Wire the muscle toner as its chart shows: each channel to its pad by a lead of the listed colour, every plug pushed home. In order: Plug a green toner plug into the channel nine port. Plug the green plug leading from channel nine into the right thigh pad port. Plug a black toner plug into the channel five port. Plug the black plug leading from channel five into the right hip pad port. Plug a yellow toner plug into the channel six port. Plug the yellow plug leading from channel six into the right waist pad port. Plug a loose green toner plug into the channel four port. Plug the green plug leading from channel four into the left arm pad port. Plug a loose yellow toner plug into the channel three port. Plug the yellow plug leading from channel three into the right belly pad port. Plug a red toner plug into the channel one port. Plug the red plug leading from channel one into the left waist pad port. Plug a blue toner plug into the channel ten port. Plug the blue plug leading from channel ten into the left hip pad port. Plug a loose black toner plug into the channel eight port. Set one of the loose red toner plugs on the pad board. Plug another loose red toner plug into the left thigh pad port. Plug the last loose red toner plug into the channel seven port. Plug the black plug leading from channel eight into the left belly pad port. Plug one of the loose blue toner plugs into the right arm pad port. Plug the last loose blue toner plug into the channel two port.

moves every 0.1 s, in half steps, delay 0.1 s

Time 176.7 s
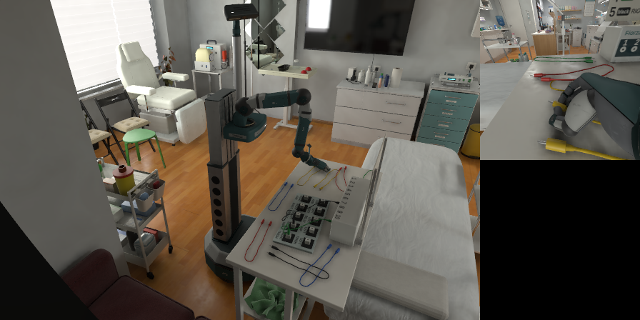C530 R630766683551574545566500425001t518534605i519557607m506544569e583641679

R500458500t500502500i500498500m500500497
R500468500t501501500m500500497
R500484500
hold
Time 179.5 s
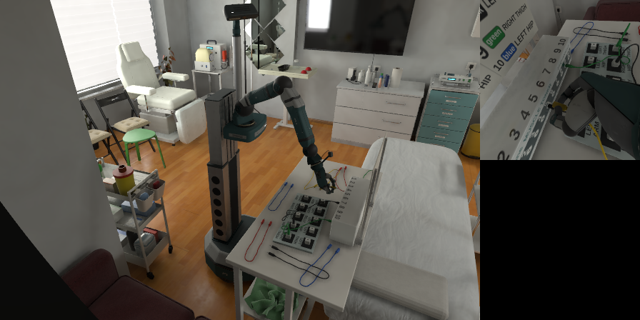C530 R611734574575566505461551423001t518535606i518557608m507545563e548615634

R489588472
R506582485
R512566487
R517548487500498500500
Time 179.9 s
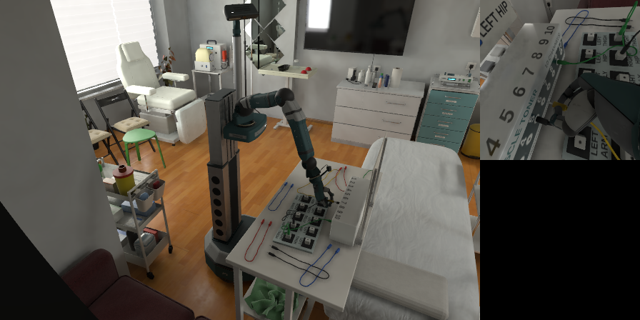C530 R612751569576565504459551424001t518535606i518557608m507545563e552630628

R514528491
Rt502510496i503489493
R501502498t501506498i501492495m500500499
Rt501504498i499493495
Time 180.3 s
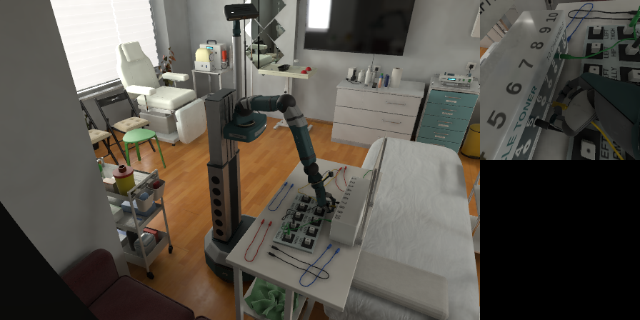C530 R614755568576565504460551424001t518534607i524556608m507545563e553634627

Rt502505497
Ri500494496
hold
hold
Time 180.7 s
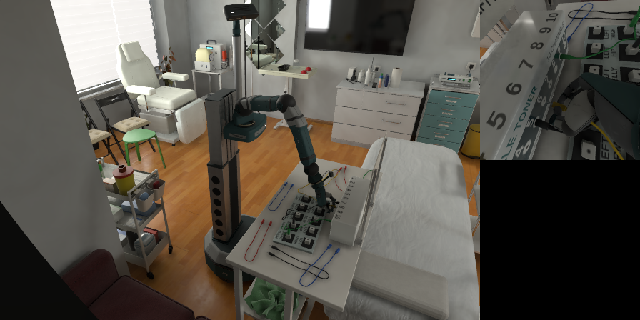C530 R614755568576565504460551424001t519534606i519556607m507545562e553634627

R501500496
R502502494
R504502495
R505500496
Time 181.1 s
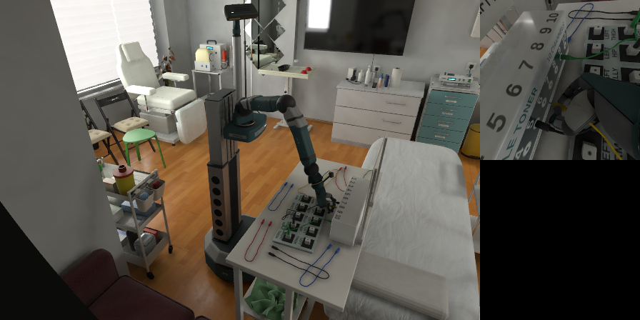C530 R614755567576565504460551424001t519534606i519556607m507545562e553635626

R505498496
R505500496
R505500496
R507500498503502500500
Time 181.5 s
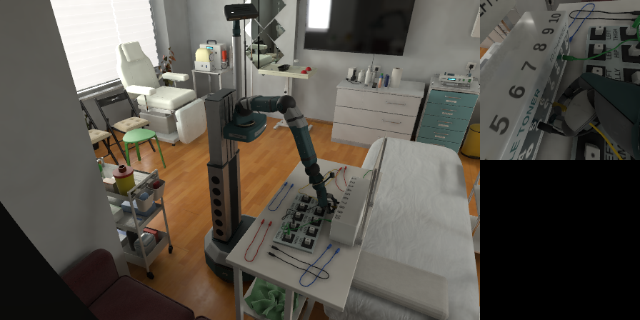C530 R615755566576565504460551424001t519534606i519556607m507545562e553635626

R510500497506506499500t501507498m500500501
R510500497507506498500t501508497i501492496
Rt502510496i502491495
R504498498t502511495i502490494
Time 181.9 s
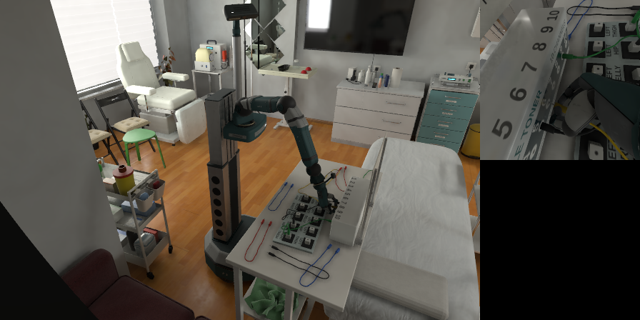C530 R616755566576565503457554428001t518534606i519556607m507545563e554636627

R504498498500500500500t502512494i502489493
Rt502513494i502488493
Ri501488492
Ri498487491
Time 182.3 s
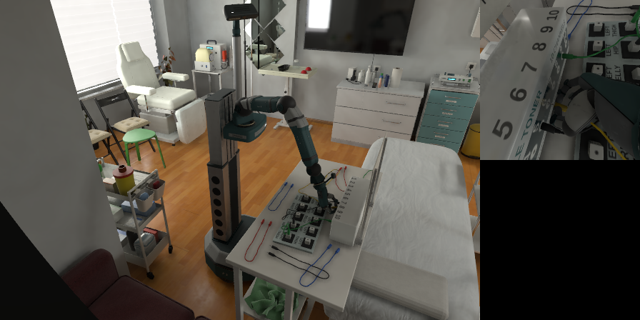C530 R616755566576565503457554428001t517534607i523556608m507545563e554636627

hold
hold
Rt504512494i501489493
Rt503511494i501491494m500500499
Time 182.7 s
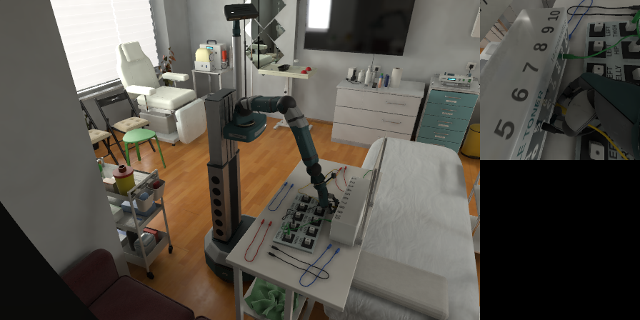C530 R617755566576565503457554428001t518534607i520556607m507545563e554636627

R492500504i501490493
R484500508500502500500t503513494i501489493
R485502507t502509495i501492495
R495500504t501506497i500495497
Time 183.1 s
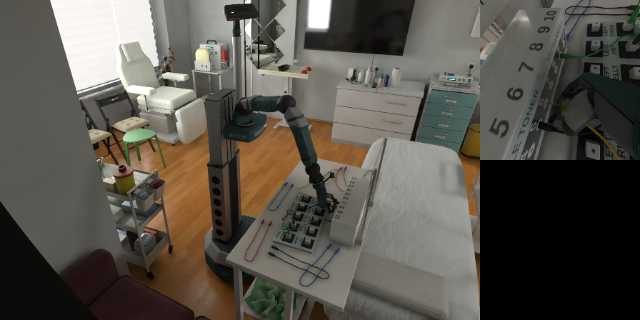C530 R614755567576565503457554428001t519534607i520556607m507545562e553634627

hold
R500500500
hold
hold
R501498498498490509500
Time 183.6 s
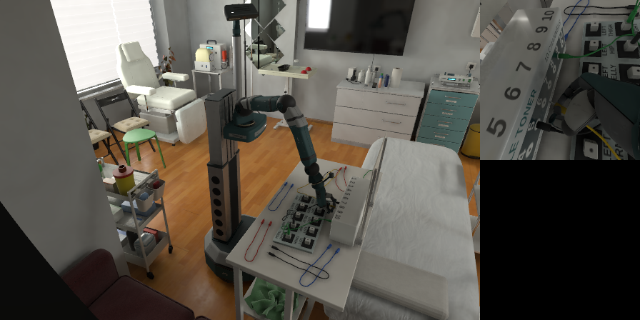C530 R614755567576565503457554428001t520534607i519556607m507545562e553634627

R501496498500478517500
R500494497499472522500
R501494496499470522500
R501496498500474517500
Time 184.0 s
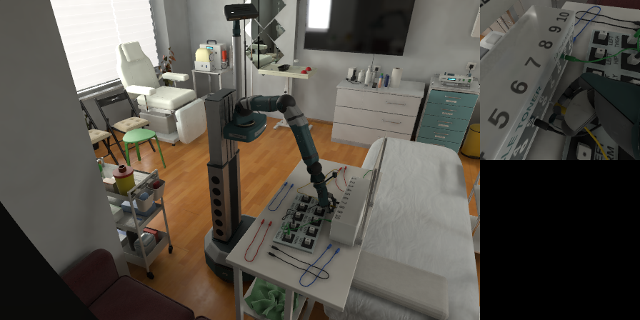C530 R614755567565575516464548420001t520534607i519556607m507545562e553634626

R501498498501482513500
R501498498500490507500
hold
hold
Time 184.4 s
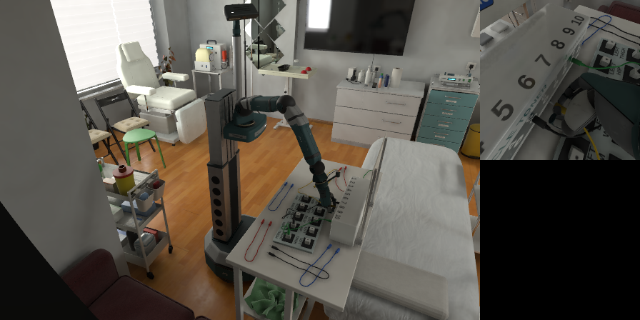C530 R614755567558578521468546417001t520534607i519556607m507545562e553635626

R504500498
R507502498500500500500
R507502498
R504502498
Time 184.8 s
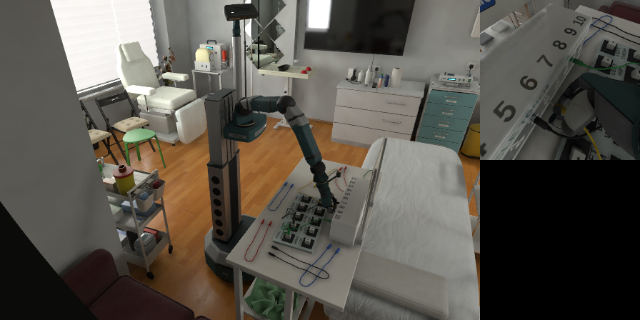C530 R615755567558578521468546417001t520534607i519556607m507545562e553636626

R504500498
R507498498
R508498496
R505500496
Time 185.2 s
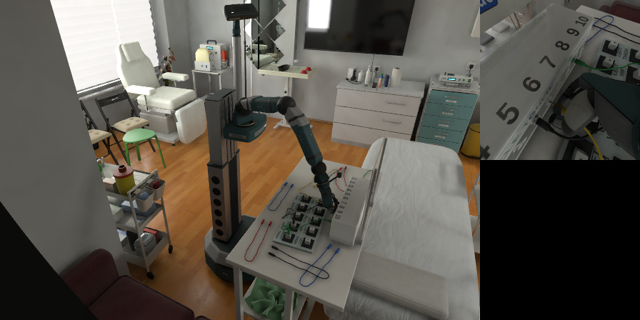C530 R616755566559578521469546417001t520534607i519556607m507545562e553637626

R505500496502500501500t500507497i501494497
R508498496503498502500
Rt500508496i501493496m500500501
Rt502509495i502492495
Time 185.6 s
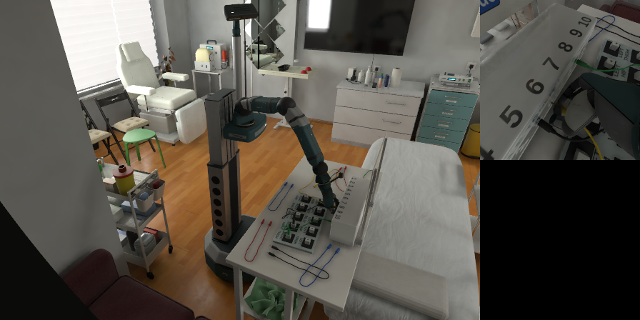C530 R617755566557579523468547418001t519534607i519556608m507545562e554637626

R504500498500500500500t502511494i502490494
Rt502512494i502489494
R501500498t502513493i502488493
R492500504
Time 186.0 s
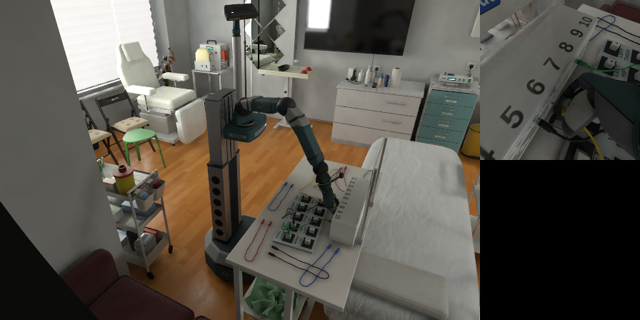C530 R617755566557579523468547418001t519534607i519556608m507545563e554638626

R483500510500502500500
R486498509i499487491
R494498505t501511494i498488492
Rt502507496i498492494m500500499
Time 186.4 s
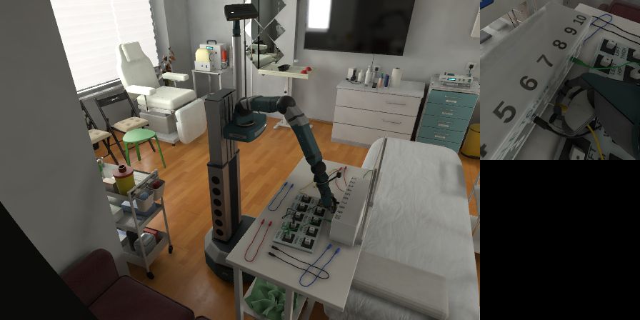C530 R614755567558579522468547418001t519535607i522556608m507545563e553635626

Rt502505497i498494496
hold
Rt501506497
Ri500495497
